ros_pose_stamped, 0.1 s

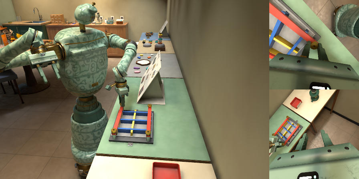R 460 -431 333, 64 -8 -76, -12 -99 0, 46. L 528 -77 68, 0 0 -100, -91 42 0, 25. Base. Camera 1242 -743 652, -60 66 -45, 74 67 -2
right_pose: {position: {x: 0.4602, y: -0.4312, z: 0.3330}, orientation: {x: 0.936, y: -0.058, z: 0.345, w: 0.019}}
right_gripper: {position: 0.0459}
left_pose: {position: {x: 0.5280, y: -0.0773, z: 0.0679}, orientation: {x: -0.538, y: 0.843, z: -0.001, w: 0.002}}
left_gripper: {position: 0.0250}
base: {forward: 0.0000, left: 0.0000, turn_left: 0.000}

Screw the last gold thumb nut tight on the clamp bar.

right_pose: {position: {x: 0.4595, y: -0.4310, z: 0.3334}, orientation: {x: 0.936, y: -0.058, z: 0.346, w: 0.019}}
left_pose: {position: {x: 0.5271, y: -0.0772, z: 0.0694}, orientation: {x: -0.336, y: 0.942, z: -0.001, w: 0.001}}
left_gripper: {position: 0.0186}
base: {forward: -0.0001, left: 0.0000, turn_left: 0.000}
